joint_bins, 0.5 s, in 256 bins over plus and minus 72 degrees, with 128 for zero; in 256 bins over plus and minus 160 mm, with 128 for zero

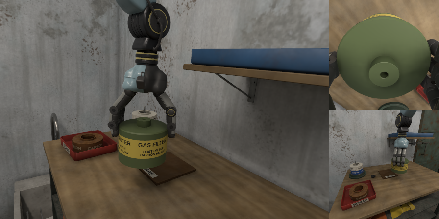R joints 29 34 19 111 -17 38 -137, 654 -150 187, -1 0 -100, -74 67 1, 131, tips 0 -79 176, 30 70 179, 0 76 178, -30 70 179. Torso joints 592. Camera 359 -614 379, 60 76 -24, 79 -61 6

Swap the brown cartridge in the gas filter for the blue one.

111 131 129 114 130 140 142 195 128 126 128 128 129 128 128 129 128 128 129 128 128
